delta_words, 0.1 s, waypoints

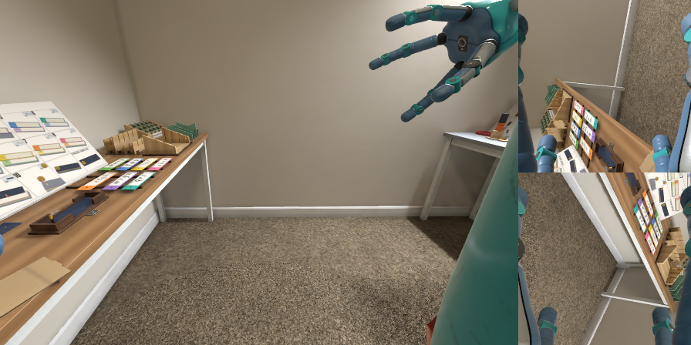R 205 -16 325, -85 53 9, -9 -30 95, 126, tips 0 -73 123, 72 0 123, 0 72 123, -72 0 123. L -175 33 104, 41 36 84, 76 38 -53, 126, tips 0 73 123, 73 0 123, 0 -73 123, -73 0 123. Base. Head -47 22. Camera 314, 0 38 93, 100 0 0

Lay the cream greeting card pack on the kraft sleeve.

R right 1 cw 1 L right 1 tipaway 0 B550499640
